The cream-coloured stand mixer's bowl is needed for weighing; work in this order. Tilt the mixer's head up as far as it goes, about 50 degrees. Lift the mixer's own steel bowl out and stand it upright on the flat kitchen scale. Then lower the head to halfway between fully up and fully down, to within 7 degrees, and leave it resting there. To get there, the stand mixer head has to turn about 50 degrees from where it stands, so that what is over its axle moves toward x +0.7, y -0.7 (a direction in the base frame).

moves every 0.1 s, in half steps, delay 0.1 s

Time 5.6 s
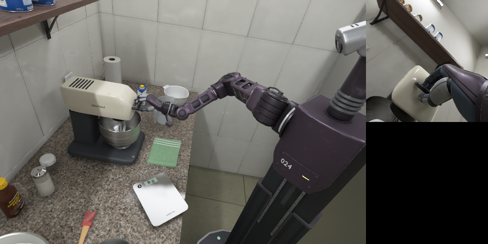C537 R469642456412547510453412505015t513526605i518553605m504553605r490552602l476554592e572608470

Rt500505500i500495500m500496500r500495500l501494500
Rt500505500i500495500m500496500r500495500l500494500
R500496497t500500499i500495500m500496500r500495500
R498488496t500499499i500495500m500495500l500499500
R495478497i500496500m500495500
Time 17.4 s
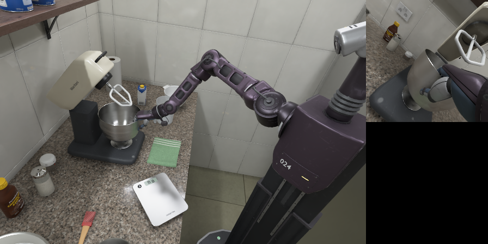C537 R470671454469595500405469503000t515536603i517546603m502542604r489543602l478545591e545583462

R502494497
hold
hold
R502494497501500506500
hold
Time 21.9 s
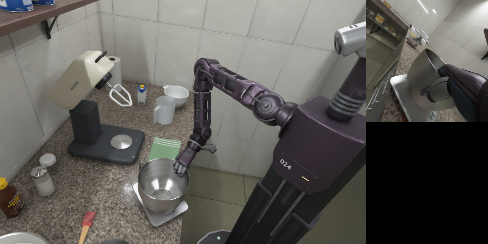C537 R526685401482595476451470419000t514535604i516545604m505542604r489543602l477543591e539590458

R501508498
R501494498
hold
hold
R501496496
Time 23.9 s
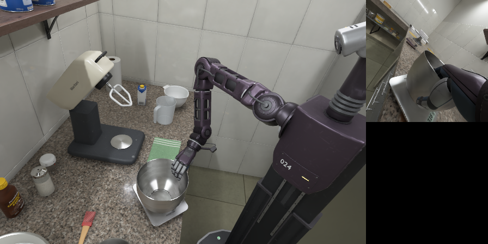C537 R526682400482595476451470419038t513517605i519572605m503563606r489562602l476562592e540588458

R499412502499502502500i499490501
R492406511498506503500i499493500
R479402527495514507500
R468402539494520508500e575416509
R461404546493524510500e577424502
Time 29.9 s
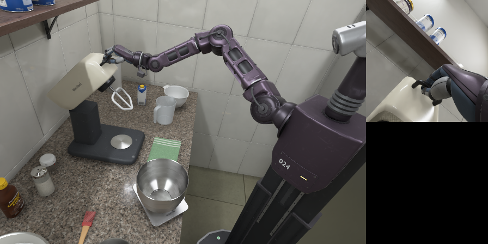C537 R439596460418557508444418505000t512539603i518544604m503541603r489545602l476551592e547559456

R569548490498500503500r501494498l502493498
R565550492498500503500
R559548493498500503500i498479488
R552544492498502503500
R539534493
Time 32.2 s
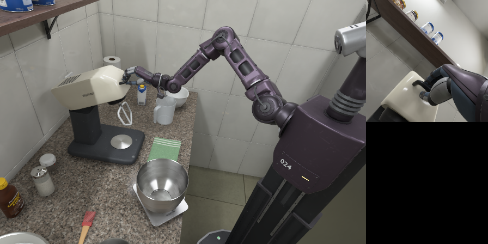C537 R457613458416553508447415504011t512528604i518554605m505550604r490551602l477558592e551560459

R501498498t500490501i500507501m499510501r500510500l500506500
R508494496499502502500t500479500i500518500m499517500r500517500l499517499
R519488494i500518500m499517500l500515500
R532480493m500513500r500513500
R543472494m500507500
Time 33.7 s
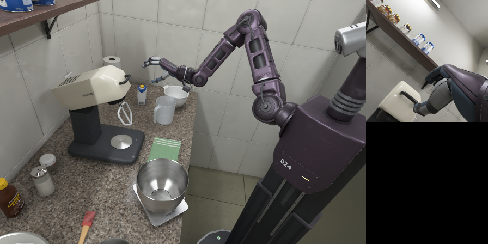C537 R481600455415553508447415505057t512504604i518574606m504574606r489575602l478573592e569543456

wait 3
R500500497498500499500
hold
R500500497500500500500
hold
hold
R501498496
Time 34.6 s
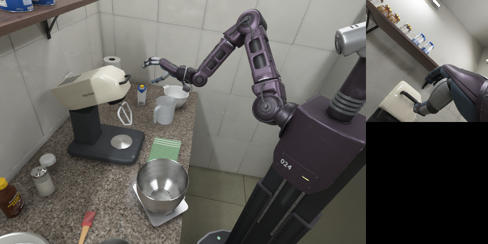C537 R481600455416553508447415505057t512504604i518574606m504574606r489575602l478573592e569543456

hold
hold
hold
hold
hold
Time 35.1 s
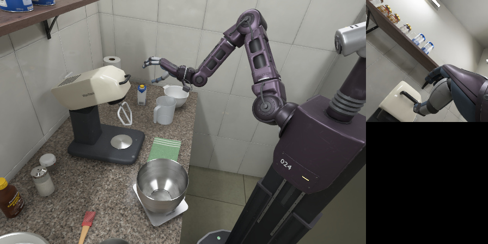C537 R481600455416553508447415505057t512504604i518574606m504574606r489575602l478573592e569543456

done
